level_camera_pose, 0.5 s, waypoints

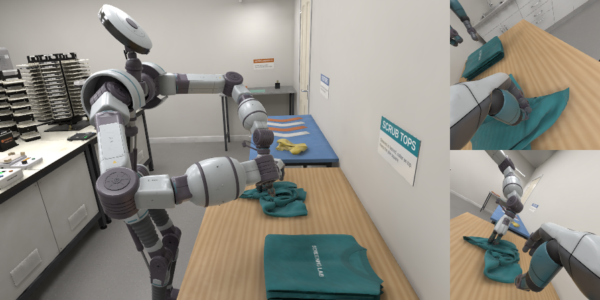R 162 551 1060, 17 91 38, 38 -42 82, 60, tips 21 18 153, 30 98 155, 6 99 154. L 131 704 1338, 1 98 20, 9 -20 98, 0, tips 20 -53 153, 31 -62 154, 3 -61 155. Base. Camera 763, -2 35 94, 100 7 0
R541638515517591538538458582060t500500500i500500500m500500500 L533676585501598520509480598000t500500500i500500500m500500500 B500500500

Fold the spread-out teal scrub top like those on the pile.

L532670586501598520508480598000t506465482i497522489m504513493
